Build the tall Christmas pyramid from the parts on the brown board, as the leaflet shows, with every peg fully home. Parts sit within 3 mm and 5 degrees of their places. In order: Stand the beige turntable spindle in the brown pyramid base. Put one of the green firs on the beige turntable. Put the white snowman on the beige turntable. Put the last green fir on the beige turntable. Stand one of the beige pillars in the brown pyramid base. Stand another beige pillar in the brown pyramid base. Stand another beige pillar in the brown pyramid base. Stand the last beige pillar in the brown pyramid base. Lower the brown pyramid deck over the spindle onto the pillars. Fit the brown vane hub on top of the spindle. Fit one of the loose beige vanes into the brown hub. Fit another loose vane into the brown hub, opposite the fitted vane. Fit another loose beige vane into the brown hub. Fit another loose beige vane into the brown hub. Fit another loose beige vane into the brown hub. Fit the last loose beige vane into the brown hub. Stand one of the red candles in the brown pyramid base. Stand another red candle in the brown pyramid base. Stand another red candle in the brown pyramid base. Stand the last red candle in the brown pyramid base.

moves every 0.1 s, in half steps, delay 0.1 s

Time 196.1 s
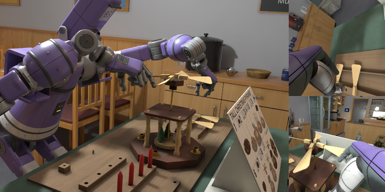C515 R500555483531584545594478475059t515496624i515597625m506543575r490541566e405559435 L569578564479593531406489468012t515472624i515433626m506457574r490460566e520536609

L514578540521444505500e508518444
L509580537521442505500e508528438
L505576534519442506500
L501564527515448506500
L495554523511452507500
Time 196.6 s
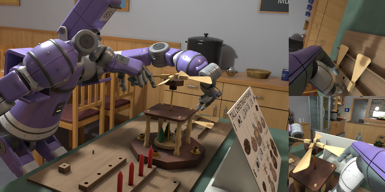C515 R500555483531584545594478475059t515496624i515597625m506543575r490541566e405559435 L570598574457585530435494424012t515472624i515433626m506457574r490460566e522541595

L493538515508464506500
L493528509504476505500e498524475
L495516504501490504500e499510485
Le499502496
L500500500500500500500
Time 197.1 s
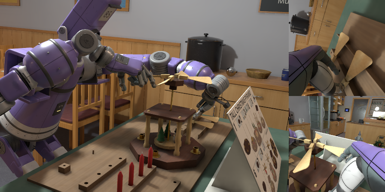C515 R500555483531583545594478475059t515496624i515597625m506543575r490541566e405559435 L569606577447582522455495411012t515472624i515433626m506457574r490460566e523550587

hold
L500500500
L495508504
L488520508497500503500
L482528510
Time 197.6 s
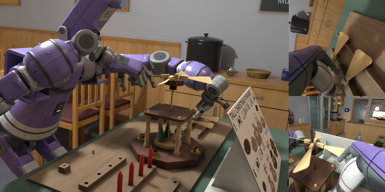C515 R500555483531583545594478475059t515496624i515597625m506543575r490541566e405559435 L568607577447582522455495411012t515472624i515433626m506457574r490460566e523550588

L482530510
L486522507498500501500
hold
hold
hold
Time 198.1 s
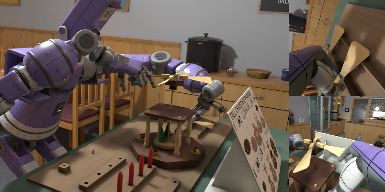C515 R500555483531583545594478475059t515496624i515597625m506543575r490541566e405559435 L565612579446582521455492411012t515472624i515434625m506457574r490460566e524551594

Lt500495500i500505500
hold
Li500506500
Lt501496500i501506500
Lt501496500i501506500
Lt500496500i501506500
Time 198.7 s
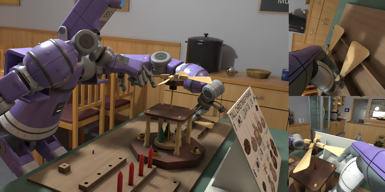C515 R500555483531583545594478475059t515496624i515597625m506543575r490541566e405559435 L565612579446582520455492411003t515467624i516441626m506457574r490460566e524551594

Lt500499499i500503499
Lt500495498i501507497m500500498r500500498
L500494500t501496498i501505498m500500497r500500497
L501478502t501494499m500500497
L503466501500504500500m500500497r500500497
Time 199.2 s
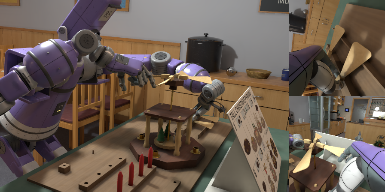C515 R500555483531583545594478475059t515496624i515597625m506543575r490541566e405559435 L565611579446582521455492411002t515466624i516443625m506456572r490460564e524551594

Re500500500 L503460501500508500500m500500497r500499498e497470503
L504456494500520500500
L508452487500534500500
L513448476499544503500
L519444468497550503500
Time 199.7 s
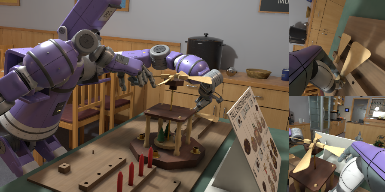C515 R500555483531583545594478475059t515496624i515597625m506543575r490541566e405559435 L566600578451582530439492421001t515466625i516442626m506456569r490459562e523544595

L520442459494554502500
L520440455492556503500
L521438450492556503500e485458499
L520440449492556501500e487460498
L518440447489556499500e489464504
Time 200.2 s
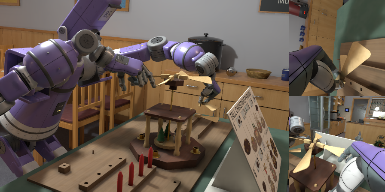C515 R500555483531583545594478475059t515496624i515597625m506543575r490541566e405559435 L572584567468583546410487459001t515466625i516442626m506456569r490459562e520534594

L515442446487554500500i500506498r500500499e487468511
L511442447487554500500t501494498m500500499r500500498
L509442446487554498500t500494498i501507498
L505442447487554498500m500500498
L501444449486554496500r500499499
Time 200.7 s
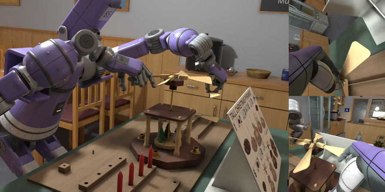C515 R500555483531583545594478475059t515496624i515597625m506543575r490541566e405559435 L577569553492588547401486509001t515466624i516443626m506456568r490459560e517526596

L497444448486554496500
L493448449485554494500
L489448451487554494500
L486450454487554492500
L480452454487554492500
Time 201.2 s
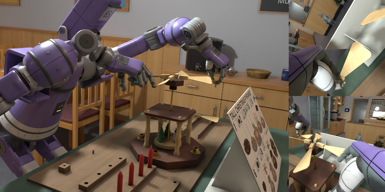C515 R500555483531583545594478475059t515496624i515597625m506543575r490541566e405559435 L576555539516592535417494556001t515466624i516443626m506456567r490458559e516523602

L476452455489556491500
L470454457490556491500
L465458461490556491500
L460462463490556491500
L459464466492556488500
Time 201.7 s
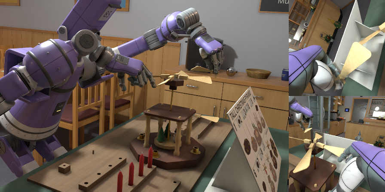C515 R500555483531583545594478475059t515496624i515597625m506543575r490541566e405559435 L569544527537592513454506589001t515466624i516443626m506456567r490458559e516524608

L453466468494558487500
L450470471496556489500
L445474475499556490500e502506506
L442478478501556489500e501504504
L438480481501554489500
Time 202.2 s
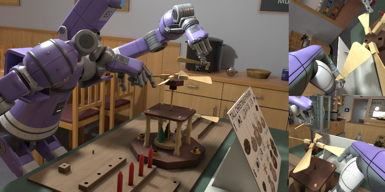C515 R500555483531583545594478475059t515496624i515597625m506543575r490541566e405559435 L556535518547588488504512599001t515466624i516443626m506456567r490458559e517526611

L435484482501556489500
L432492486502556489500
L430498488505556490500
L427504491506556492500
L428514495506554494500e506512492
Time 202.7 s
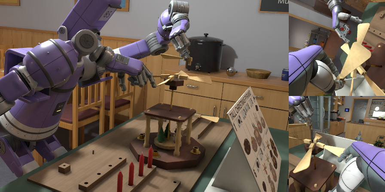C515 R500555483531583545594478475059t515496624i515597625m506543575r490541566e405559435 L539532514544583466553507585001t515466624i516443626m506456567r490458559e518529610

L438524498506550494500
L452534502505544496500
L471538502504534499500t502494498i501506498
L487538500502520499500
L496526499500508500500t502494499i501505499
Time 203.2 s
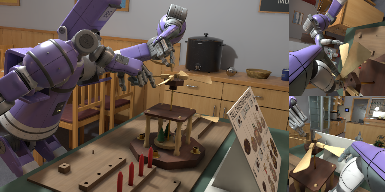C515 R500555483531583545594478475059t515496624i515597625m506543575r490541566e405559435 L526539513533583454581501559001t515466624i516443626m506456567r490458559e520535609

L498514501501502502500t501495499i501504499
Lm500500501r500501501
hold
Lt500495499
L502500499500502500500
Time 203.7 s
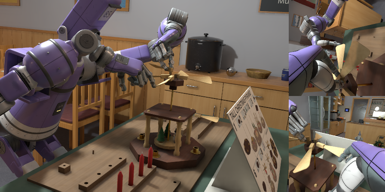C515 R500555483531583545594478475059t515496624i515597625m506543575r490541566e405559435 L525542513531583454582501557001t516466624i516442626m506456567r490459560e521537609

L502502499501502502500
L501506497502504506500
L499506498502504506500
L500508500501504504500
L500508500
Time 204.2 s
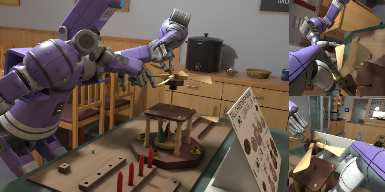C515 R500555483531583545594478475059t515496624i515597625m506543575r490541566e405559435 L525543513527584454583503555001t516466625i516442626m506456568r490459560e521538607

L500510500
L500510500
L500512500
L500512500
L500510500
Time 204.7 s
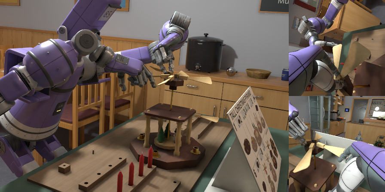C515 R500555483531583545594478475059t515496624i515597625m506543575r490541566e405559435 L525546513527585454584503555001t516466625i516442626m506456568r490459560e521539608

L500510500
L500508500
hold
hold
Lt501496499i500504499
Lt500499500i500501500
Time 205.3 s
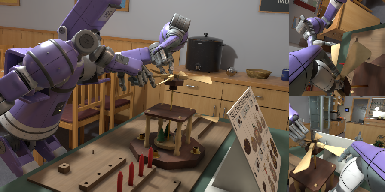C515 R500555483531583545594478475059t515496624i515597625m506543575r490541566e405559435 L525547513527585454584503555001t516466625i516442626m506456568r490459560e522541608

Lt500501500i500499500
Lt500502500i500499500
Lt500502500i500498500
Lt500503500i500497500
Lt500505500i499493500m500500501r500500501
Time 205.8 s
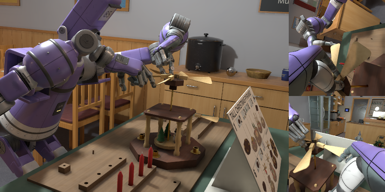C515 R500555483531583545594478475059t515496624i515597625m506543575r490541566e405559435 L525547513527585454584503555004t515468625i516441626m506456568r490459560e522541608

Lt500505500i499493500m500501503r500501503
Li499495499m500501504r500501504
Lr500501504
Lm500500502r500500503
Lm500500502
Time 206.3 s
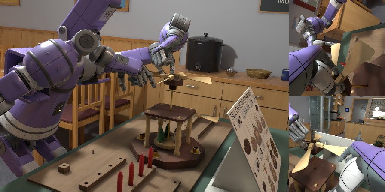C515 R500555483531583545594478475059t515496624i515597625m506543575r490541566e405559435 L525547513527585454584503555013t515473625i515434625m507457571r490460564e522541608

hold
Lm500499502r500500501
L501498502
L496488508e496490508
L494478513500498500500i500501500e494482513
L496476514501490502500
L503480514503478503500
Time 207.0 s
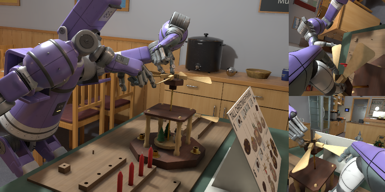C515 R500555483531583545594478475059t515496624i515597625m506543575r490541566e405559435 L525545514527584454583503555014t515473625i515433625m507456574r490460566e521539610

L517478524504462505500
L529472536502450506500
L543472551500442506500
L550478559499440509500e478480558
L553488562498440511500
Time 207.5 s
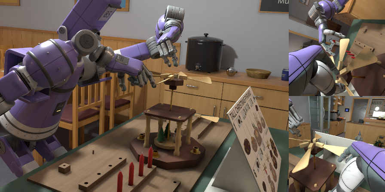C515 R500555483531583545594478475059t515496624i515597625m506543575r490541566e405559435 L531539522537587467559505581013t515473625i515434625m507456574r490460566e518534618

L554494564496438514500
L552504565496440514500
L550508565495440516500
L548516566494440519500
L546520565494440519500
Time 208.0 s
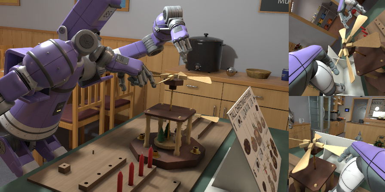C515 R500555483531583545594478475059t515496624i515597625m506543575r490541566e405559435 L544538540539591486508512599013t515473625i515434625m507456574r490460566e513533632

L546528565494440519500
L543530563495440521500
L539536563493440522500
L536538562492440520500
L536544562492438520500
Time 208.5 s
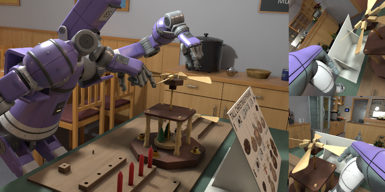C515 R500555483531583545594478475059t515496624i515597625m506543575r490541566e405559435 L555545557526597498454515587013t515473625i515434625m507456574r490460566e509537641

L534544560492440520500
L531548559491440518500
L529552560491438518500
L526552557493440515500
L525554555492440513500
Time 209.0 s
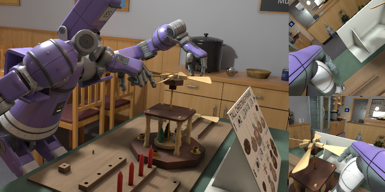C515 R500555483531583545594478475059t515496624i515597625m506543575r490541566e405559435 L563558573509600499413508549013t515473625i515434625m507456574r490460566e506542647

L523558555492438513500
L521560554491436511500e492514513
L520560550491438510500e493510511
L517562549492438507500
L516566547491436505500
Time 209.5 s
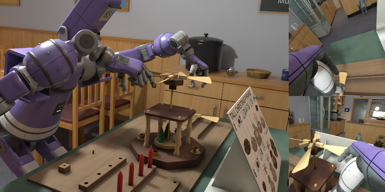C515 R500555483531583545594478475059t515496624i515597625m506543575r490541566e405559435 L568573587500600493400499495013t515473625i515434625m507456574r490460566e505546650

L514566546492436503500
L512566542492436501500
L509568539494436500500
L508570535495436498500
Re500498500 L508568529494438496500e513506487
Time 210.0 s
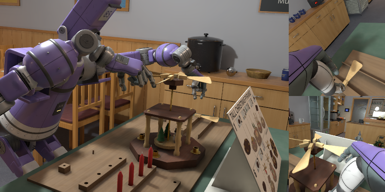C515 R500555483531583545594478475059t515496624i515597625m506543575r490541566e405559435 L572590598503599486419494442013t515473625i515434625m507456574r490460566e505551651

L507558521494446496500e514502485
L505548513496454495500e515504482
L504536505498468494500
L503528501499480496500
L501514497
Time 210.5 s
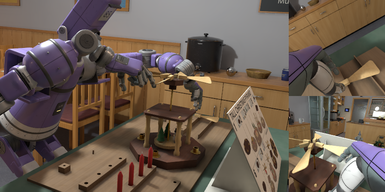C515 R500555483531584545594478475059t515496624i515597625m506543575r490541566e405559435 L574604603514598485452494413013t515473625i515434625m507456574r490460566e508553647

L499504498500498500500
hold
hold
L502512499497500503500
L506526500495500504500
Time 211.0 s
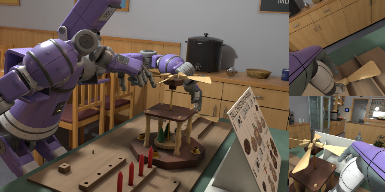C515 R500555483531583545594478475059t515496624i515597625m506543575r490541566e405559435 L574606603515598485455494411013t515473625i515434625m507456574r490460566e509553646

L506532500495500504500
L505526496
L501516497
hold
hold
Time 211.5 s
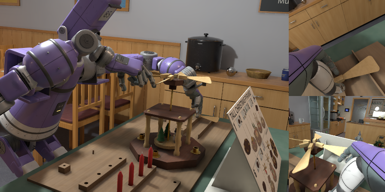C515 R500555483531583545594478475059t515496624i515597625m506543575r490541566e405559435 L575612602513598483455490411013t515473625i515434625m507456574r490460566e509555645

hold
Lt500494499i500504500
hold
Lt500494500i500504500
Li500504500
Lt499497500i500504500
Lt499495500i500504500
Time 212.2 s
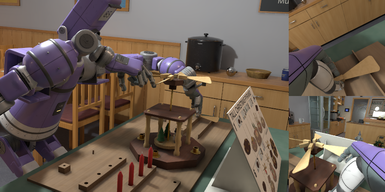C515 R500555483531583545594478475059t515496624i515597625m506543575r490541566e405559435 L575612602513598483455490411005t515467625i516439625m507456574r490460566e509555646

Lt500499500i501505500
hold
L500500500t501495499i501504499m500500499r500500499
Lt501492498i501504498m500500497r500500497
L502492499
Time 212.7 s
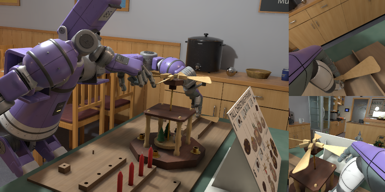C515 R500555483531583545594478475059t515496624i515597625m506543575r490541566e405559435 L575612602513598483455490411003t515467625i516443626m507456574r490460566e509555646

L503478501t500491497i500506498m500500497r500500497
L503464501t500492498m500500497r500500497
L504462499500502500500t500493498i501507498m500500497r500500497
L508456487501508497500
L512448468501512496500m500500497r500499498
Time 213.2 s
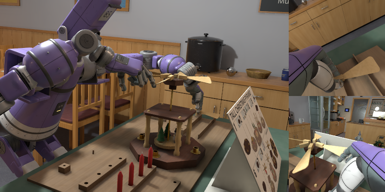C515 R500555483531583545594478475059t515496624i515597625m506543575r490541566e405559435 L575606602513598483455490411001t515464624i516442626m507456569r490460561e509554646

L516436448501516496500e516472471
Re500504500 L516424431500518494500e520466459
L513418421499518492500e522464454
L507416417499516492500e522464448
L501414411498516494500
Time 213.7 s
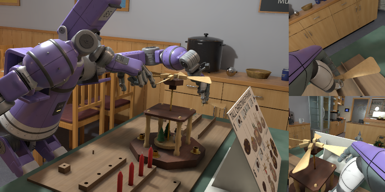C515 R500555483531584545594478475059t515496624i515597625m506543575r490541566e405559435 L579589589515597481443493418001t515464624i516442626m507456567r490459559e513547638

L495420411498514494500
L490420408500514494500
L484426410501512496500
L479426408501512496500e507454430
L474430407501512496500
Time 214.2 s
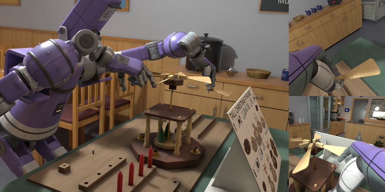C515 R500555483531584545594478475059t515496624i515597625m506543575r490541566e406560435 L578568565517596478433496426001t515464624i516442626m507456567r490459559e518538622

L468432407499512496500
L462436407499510498500
L455438406502508499500e488456417
L450442405502508499500
L445446407500508500500
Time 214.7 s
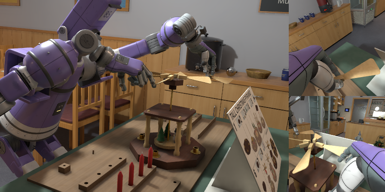C515 R500555483531584545594478475059t515496624i515597625m506543575r490541566e406559435 L569550541517596478426498433001t515464624i516442626m507456567r490459559e517527602

L441450408501508502500
L434458408503506501500
L428462407503506501500t502494498r500499500e461468412
L425472412503506501500e457472419
L423480419501506504500e457478424
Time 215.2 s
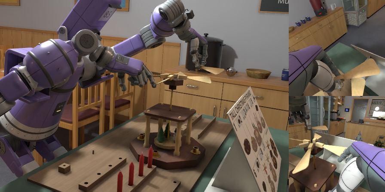C515 R500555483531584545594478475059t515496624i515597625m506543575r490541566e406559435 L552538517515596478422498438001t515464624i516442626m507456567r490459559e510518580

L429496429501506504500e461486437
L441512446501506502500
L460524465
L481530483
L494524496501502502500
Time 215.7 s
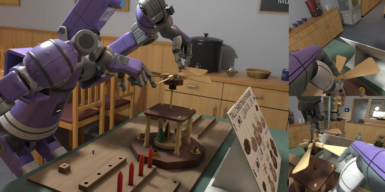C515 R500555483531583545594478475059t515496624i515597625m506543575r490541566e406560435 L536538501512597479419497441001t516465624i516442626m507456567r490458559e502516567

L500512500
hold
hold
hold
L498502501499498496500
L496504501495498493500
